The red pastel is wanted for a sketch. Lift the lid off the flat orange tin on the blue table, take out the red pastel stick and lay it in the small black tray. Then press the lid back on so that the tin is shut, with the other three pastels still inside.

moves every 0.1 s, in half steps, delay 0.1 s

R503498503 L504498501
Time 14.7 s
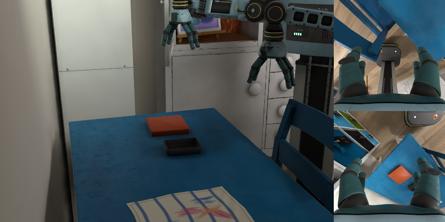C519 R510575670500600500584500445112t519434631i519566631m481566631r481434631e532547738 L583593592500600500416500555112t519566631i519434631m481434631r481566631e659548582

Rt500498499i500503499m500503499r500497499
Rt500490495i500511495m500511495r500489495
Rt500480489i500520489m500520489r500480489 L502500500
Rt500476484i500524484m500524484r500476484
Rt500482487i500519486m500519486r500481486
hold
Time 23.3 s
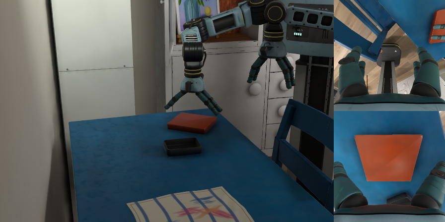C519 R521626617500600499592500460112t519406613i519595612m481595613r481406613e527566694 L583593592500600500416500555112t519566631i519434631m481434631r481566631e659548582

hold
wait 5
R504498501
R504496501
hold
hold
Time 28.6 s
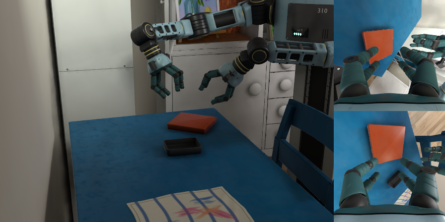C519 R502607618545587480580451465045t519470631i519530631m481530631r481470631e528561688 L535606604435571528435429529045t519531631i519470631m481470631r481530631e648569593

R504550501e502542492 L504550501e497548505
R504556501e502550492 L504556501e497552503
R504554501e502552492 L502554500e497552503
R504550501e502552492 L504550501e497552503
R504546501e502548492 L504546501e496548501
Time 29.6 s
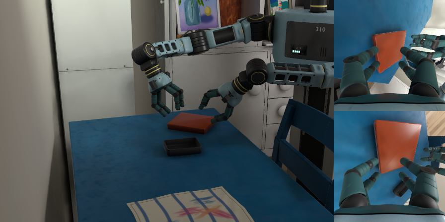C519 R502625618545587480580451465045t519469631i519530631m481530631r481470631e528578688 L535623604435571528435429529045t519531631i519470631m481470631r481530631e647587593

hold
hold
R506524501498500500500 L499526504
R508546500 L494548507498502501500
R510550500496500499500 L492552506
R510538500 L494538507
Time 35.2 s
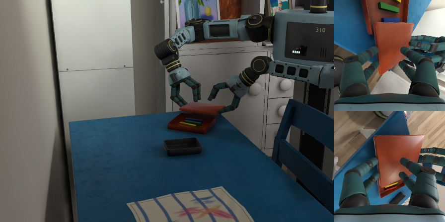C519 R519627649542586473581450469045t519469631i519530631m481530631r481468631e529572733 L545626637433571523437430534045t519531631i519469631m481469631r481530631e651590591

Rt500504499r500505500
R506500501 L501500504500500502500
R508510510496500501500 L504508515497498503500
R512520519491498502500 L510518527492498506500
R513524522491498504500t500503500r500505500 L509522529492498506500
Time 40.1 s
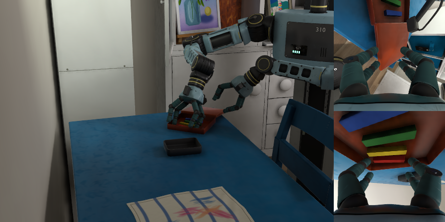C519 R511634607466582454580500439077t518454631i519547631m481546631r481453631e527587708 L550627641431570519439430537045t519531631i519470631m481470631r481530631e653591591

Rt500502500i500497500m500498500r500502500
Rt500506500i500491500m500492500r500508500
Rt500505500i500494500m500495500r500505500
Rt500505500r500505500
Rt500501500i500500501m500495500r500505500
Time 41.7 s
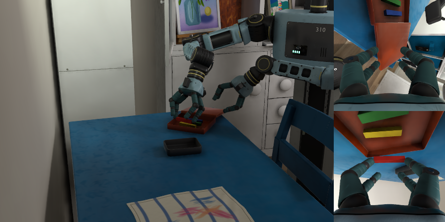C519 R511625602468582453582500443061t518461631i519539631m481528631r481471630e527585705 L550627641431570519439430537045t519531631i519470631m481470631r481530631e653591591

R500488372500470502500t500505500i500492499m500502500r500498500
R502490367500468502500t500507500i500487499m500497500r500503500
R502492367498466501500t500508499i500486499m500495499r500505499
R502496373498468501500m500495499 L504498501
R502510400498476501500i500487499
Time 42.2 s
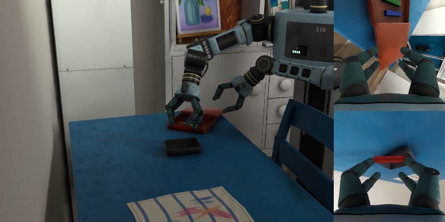C519 R510623576479583448593499462061t518462631i519539631m481528630r481472630e531586683 L550627641431570519439430537045t519531631i519470631m481470631r481530631e653591591

R503520431498484501500t500507500i500489499m500501500r500499500
R503518464t500505500i500491500m500504501r500496501
Rt500504500i500493500m500505501r500495501
R503504497m500505501r500495501
R504502501500500502500t500506500i500489499m500499500r500501500
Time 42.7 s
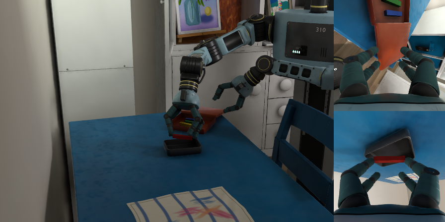C519 R510626564484582445596499471062t518461631i519539631m481530631r481469631e538584669 L550627641431570519439430537045t519531631i519470631m481470631r481530631e653591591

Rt500508499i500486498m500496499r500504499
Rm500495499r500505499
R502500500
R499510494500502502500t500508500i500488499m500499500r500501500
R499520487t500506500i500490499m500502500r500498500
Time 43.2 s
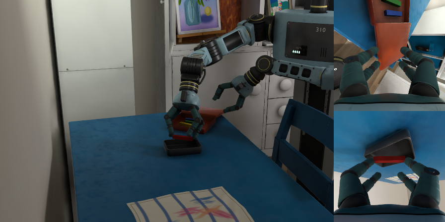C519 R510627564484582445596500471061t518461631i519539631m481527630r481473630e538584669 L550627641431570519439430537045t519531631i519470631m481470631r481530631e653591591

R498526483t500505500i500492500m500505501r500496501
R498526483t500504500i500493500m500505501r500495501
R498524483t500506500i500491499m500502500r500498500
R497520485t500505500i500492500m500499500r500501500
R498514491t500502500i500497500
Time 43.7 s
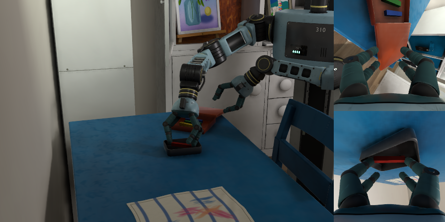C519 R509632561483582446595500470062t518461631i519539631m481531631r481469631e542585665 L550627641431570519439430537045t519531631i519470631m481470631r481530631e653591591

Rt500499500i500501500m500501500r500499500
Rt500496500i500503500m500503500r500497500
Rt500495500i500505500m500506500r500494500
R504498501t500492500i500507500m500513500r500487500
Rt500495500i500503500
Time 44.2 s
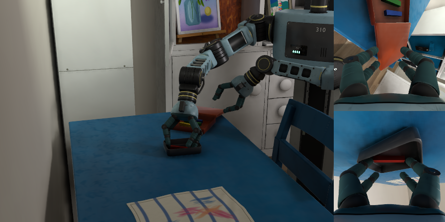C519 R508634560483582445595500470073t518455631i519544631m481536631r481464631e543585662 L550627641431570519439430537045t519531631i519470631m481470631r481530631e653591591

Ri500500499
Ri500499500
Ri500499500
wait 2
R503490503
R503482503m500501500
R503468503t500501500
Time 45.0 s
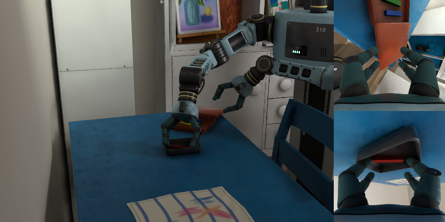C519 R508633560483582446595500470075t518453631i519544631m481544631r481456631e543585663 L550627641431570519439430537045t519531631i519470631m481470631r481530631e653591591

R503458503
R503446505t500502500
R503440513t500506500i500494500m500493500r500507500
R505450547502498492500t500512500i500488500m500487500r500513500
R508464584506496483500t500512500i500488500
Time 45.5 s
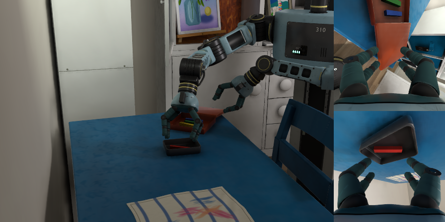C519 R508625560482582445595500470071t518456631i519543631m481543631r481457631e541582664 L550627641431570519439430537045t519531631i519470631m481470631r481530631e653591591

R509478615510496478500t500506500i500495500m500495500r500505500
R511488632512496474500t500505500i500496500m500496500r500503500
R512494637512496474500i500495500m500495500r500505500
R513496639512494474500i500497500m500498500r500502500
R513498639513494472500t500504499i500494499m500495499r500505499
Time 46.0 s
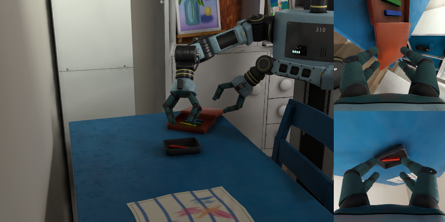C519 R510621581494586449595489471047t518468631i519532631m481531631r481469631e531584683 L550627641431570519439430537045t519531631i519470631m481470631r481530631e653591591

R513498639513494472500t500501500i500501500m500501500r500499500
R511496639513494472500i500501500m500501500
R511496639513494472500
R514496637513494472500t500499500
R514498637513494472500
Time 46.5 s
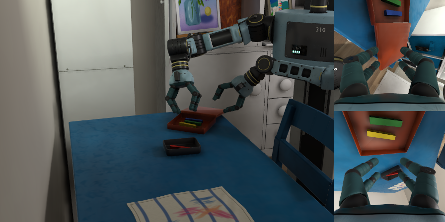C519 R514620611513589456592473473044t518470631i519530631m481530631r481470631e526583711 L550627641431570519439430537045t519531631i519470631m481470631r481530631e653591591

R514498637513494472500
R511498639513494472500
R511498639513494472500
R512498635513494472500
R512510618512496476500
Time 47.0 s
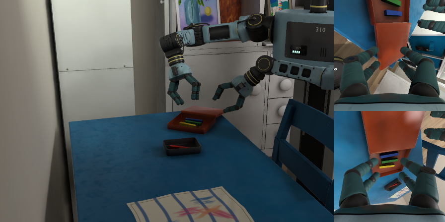C519 R516620636528588463588460473045t518469631i519530631m481530631r481469631e528575728 L550627641431570519439430537045t519531631i519470631m481470631r481530631e653591591

R509526597509496480500
R507540564
R504546534
R503536515
hold
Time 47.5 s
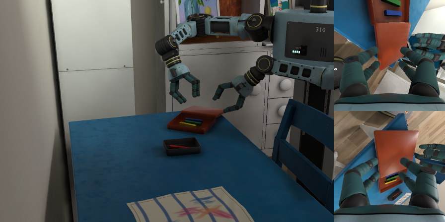C519 R518626653540586468583451473045t518469631i519530631m481530631r481469631e532567738 L550627641431570519439430537045t519531631i519470631m481470631r481530631e653591591

hold
hold
R502500500
hold
R502500500 L502500500
R504506499 L500506500
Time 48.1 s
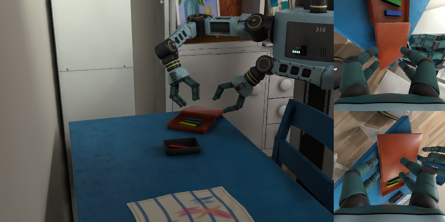C519 R518628654540586468583451473045t518469631i519530631m481530631r481469631e532567738 L550627641431570519439430537045t519531631i519470631m481470631r481530631e653591591

R505514497 L498512500500500502500
R507520496 L496518499
R508520494 L494518499
R510514494 L493514502498500501500
R512506495502500500500 L493508504
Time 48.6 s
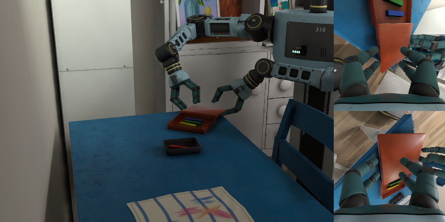C519 R519632653541586468583451473045t518469631i519530631m481530631r481469631e531568737 L549630640431570519439430537045t519531631i519470631m481470631r481530631e653592591

R514502495 L490502506
R514500495 L490500506
R511498497
R509496498500500498500 L498496501502500500500
R505484497505500497500t500501500 L498484500506500499500
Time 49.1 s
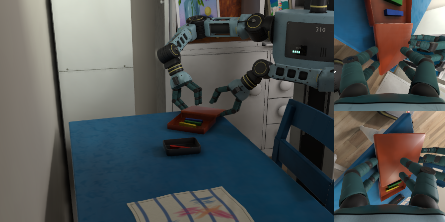C519 R521632652540586469583451473046t518468631i519530631m481530631r481468631e531569737 L547631641431570518439430538046t519531631i519469631m481469631r481530631e652592593

R502472492510500494500i500499500m500499500 L496472493511500497500m500500501
R493468469514500493500t500505499i500493499m500493499r500508499 L489468470514500495500m500501501
R483470444516502494500t500507499i500491499m500491499r500510499e478554423 L479468443516500494500
R471478415516502494500 L467476414518502494500i500503500m500503500
R464482393518502494500t500506499i500494499m500494499r500509499 L458482393520502495500m500504500
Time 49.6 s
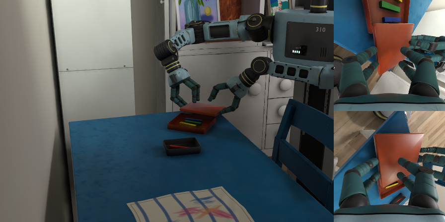C519 R518628647543587475581450468037t518471631i519524630m481524630r481471631e529574731 L545626636434571523437430533048t519531631i519467631m481467632r481530631e651590592

R463488382517502496500t500506499i500495499m500495499r500508499 L455490382518502500500i500505501
R465490380516500500500t500505500m500497500 L457494382517500504500i500505500m500505499
R474494395514500503500t500503500i500501500m500501500r500504499 L465500399515500506500i500506500m500506499
R482494415511500505500t500501500i500503501m500503501r500502500 L472500419511498507500i500507500
R493496445507500506500i500504501m500504501r500502500 L481500450i500507499m500506499
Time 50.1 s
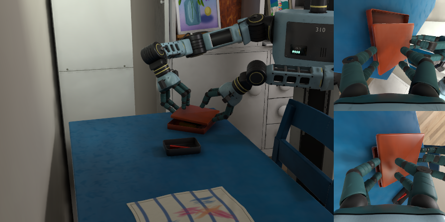C519 R509626626545588484579452463030t518474631i519520630m481520629r481473631e526583702 L536626614435569533436428525048t519531631i519467632m481467631r481530631e649589593

R499496471t500501500m500504501r500502500 Li500507499m500507499
Rt500501501i500503501r500502500 Li500507499
R505498495t500501500 L498498500501500502500i500507499
Li500507499
Rm500502500 Lm500506500
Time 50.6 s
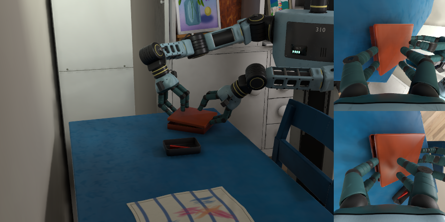C519 R508626621543589486580455461038t518470631i519524631m481524630r481470631e527582692 L534626609434567533436426523045t519531631i519469631m481469631r481530631e648589594

Ri500501500
R506500499r500503500
R506504499 L499502504
R506508499 L499506504m500504500
R506512499 L499512504
R506514499r500504499 L499512504i500504500
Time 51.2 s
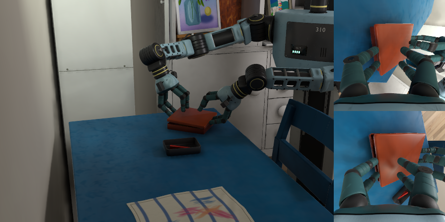C519 R508626621543589486581455461039t518469631i519525631m481526630r481469632e527582692 L534626609434567534437426523044t519531631i519470631m481470631r481530631e647589595

R505510503 L498508508
R504506507 L497502512m500503500
R502502509 L495500513
R502500511 L494498515
R502498511 L494498515
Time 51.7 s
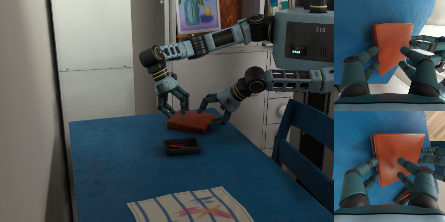C519 R508628622543589486581455461039t518469631i519525631m481526630r481469631e527583693 L534628610434567534437426523044t519531631i519470631m481470631r481530631e647590595

R502498511 L494496515i500504499
R502502509497500497500 L497498514498500501500
R502506507495500497500 L497500512496500501500m500503499
R502510507493500496500 L497502512494500501500
R504512507491500496500 L498502510492500498500
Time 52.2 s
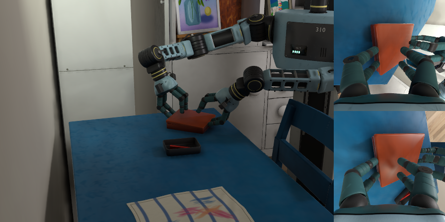C519 R507629624544589485580454462039t518469631i519525631m481526630r481469631e527583695 L533629612434568533436427524045t519531631i519470631m481470631r481530631e646590596

R504512507491500496500 L498504510492500498500
R505512505491500496500 L498504510492500498500i500503500
hold
R506506501498500500500 L499502506
R508506500503500511500
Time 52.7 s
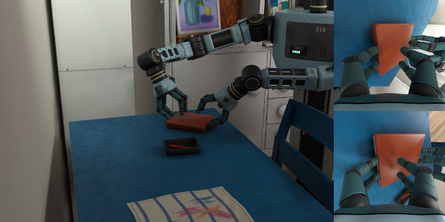C519 R507631625545587481579451464039t518469631i519525631m481526630r481469631e527584698 L533630613436571529435429528045t519531631i519470631m481470631r481530631e645588596

R511510498508500525500
R513512497512500534500 L501500504
R513514497516500537500
R513514497515500539500 L501502504
R514514495516500537500 Li500502500m500502501
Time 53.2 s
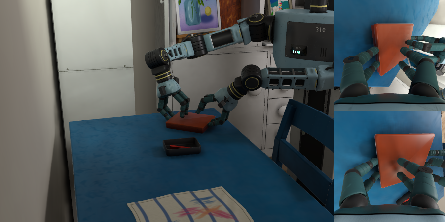C519 R507633625531594486586466462039t518470631i519525631m481526630r481470631e527584700 L533630613436571529435430528044t519531631i519470631m481470630r481530631e645588597

R511510497510500527500
R507510498506500516500
R502508500502500507500 L501498502
R498504501502500500500 L504496501i500501500
R495500503500500498500 L506494499m500501500
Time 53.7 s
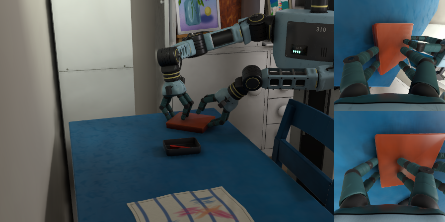C519 R508634624516598493590483460039t518470631i519525630m481526630r481469631e526583700 L533630613436571529435429528044t519531631i519470631m481470631r481530631e645589596

R493496504499500498500 L509492498
R492490506499500498500 L511490497
R493484504499500498500t500499500i500502500m500503500r500499500 L513488497i500499500m500500499
R504472501501500502500t500497500i500505500m500504500r500497500 L519476498m500499500
R520462495503500511500t500494500i500508500m500507500r500494500 L528460503t500505500i500493500m500493500r500506500
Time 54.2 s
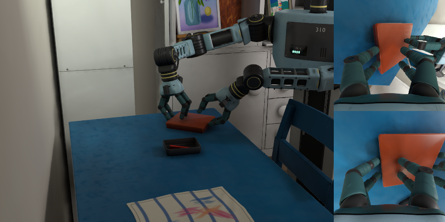C519 R506633625518598493590480460038t518472631i519526631m481527630r481472631e526583700 L534629613435571529435429528044t519531631i519471631m481471631r481530631e647589595

R545458482507500520500t500483500i500518500m500517500r500483500 L544440505t500517500i500482500m500482500r500517500
R568460473510500527500t500473500i500528500m500528500r500473500 L561424504t500528500i500471500m500471500r500528500
R573468470510500525500t500472501i500528501m500529501r500472501 L575416506t500529499i500473500m500472500r500528500
R566478475509500521500i500523500m500523500r500477500 L583412506t500519499i500479499m500479499r500521499
R543486484505500514500t500490499i500513499r500487499 L585414506
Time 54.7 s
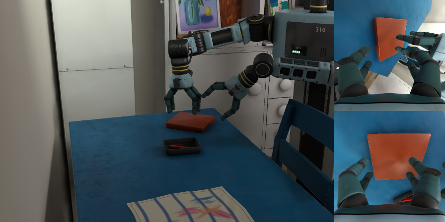C519 R514626621506600497591494459093t518444632i519553632m481553632r481447632e526581697 L543618613435570528436429528096t519558632i519445632m481445632r481554632e655585587

R524492494502500507500 L583416508
L570430507i500498500
L554446505
L534466504
R502500500 L520482503
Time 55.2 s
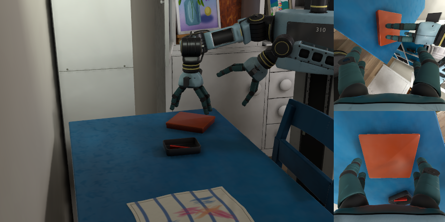C519 R519624620500600500591500459112t518434631i519566631m481566631r481434631e526581695 L557603613435570528436429528112t519566631i519434631m481434631r481566631e666579580

hold
hold
hold
Rt500499500
Rt500495498i500505498m500505498r500495498
R502498500t500486493i500515493m500514493r500485493
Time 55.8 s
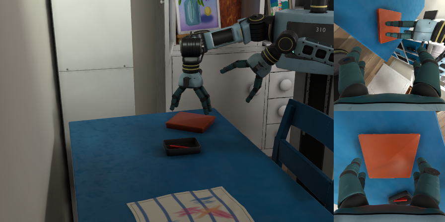C519 R519624619500600500591500459112t518433631i519566631m481566631r481434631e526581695 L560601614435570529435429528112t519566631i519434631m481434631r481566631e668579579

Rt500478486i500523486m500523486r500477486
Rt500478485i500523484m500523484r500477484
Rt500485488i500516487m500516487r500484487
Rr500491493
Rt500498498
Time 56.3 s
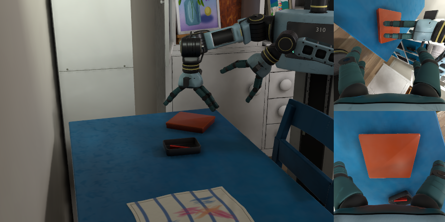C519 R519624619500600500591500459112t518408615i519592615m481591615r481409615e526581695 L560601614435570529435429528112t519566631i519434631m481434631r481566631e668579579

hold
R504502501t500501500i500499500m500500501r500501501
R504516501t500503502i500496503m500496503r500504503
R504534501t500501501i500498501m500498501r500505503
R504550501t500502501i500496503m500497502r500504503
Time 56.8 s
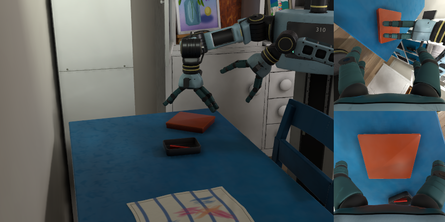C519 R519626619500600500591500459112t518412617i519589617m481589617r481408615e526581695 L560601614435570529435429528112t519566631i519434631m481434631r481566631e668579579

R504558501t500499500i500501500m500501499r500502501
R504554501t500499499
R503546503
R503530503m500501499
Rr500499499
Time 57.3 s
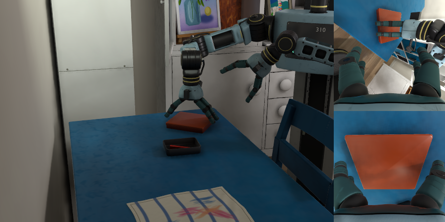C519 R519636620500600500591500459112t518411617i519590617m481589617r481411617e527584696 L560601614435570529435429528112t519566631i519434631m481434631r481566631e668579579

R502504500
Rt500507504i500497501m500493504r500507504
Rt500513508i500490505m500487508r500513508
Rt500513508i500490506m500487508r500513508
Ri500488507m500489507r500511507
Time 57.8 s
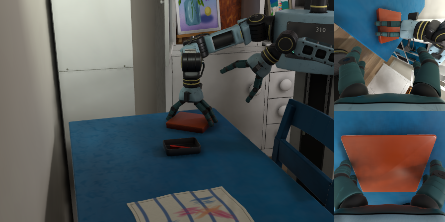C519 R519638620500600500591500459112t518420622i519584620m481582621r481419622e527585696 L560601614435570529435429528112t519566631i519434631m481434631r481566631e668579579

Rt500496498i500492505m500502499r500497498
Rt500505502i500496502m500495502r500508503
Rt500511505i500490505m500488506r500516507
Rt500517507i500485507m500481508r500524509
R502500500500502500500t500514506i500484508r500521509
R497502497502508500500i500483508
